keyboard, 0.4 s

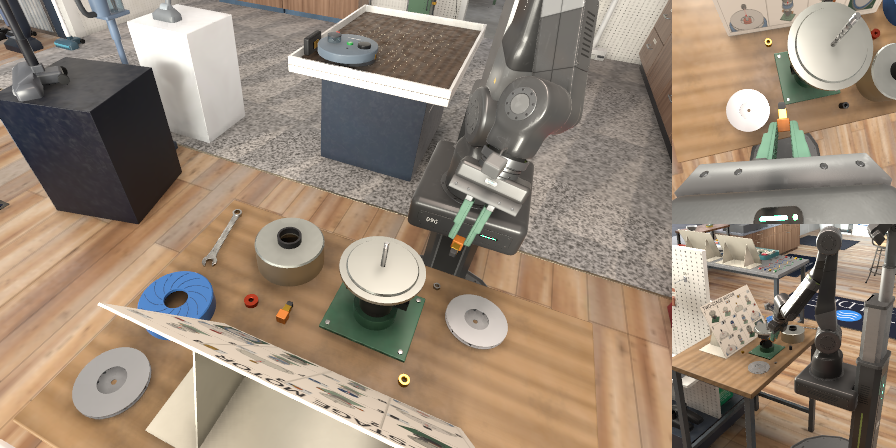R 233 460 463, -26 93 -24, -85 -11 52, 17. Base. Camera 614, 3 69 72, 100 -4 0

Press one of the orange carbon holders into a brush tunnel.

> a8 f24 s50 k2 e35 l1 x17
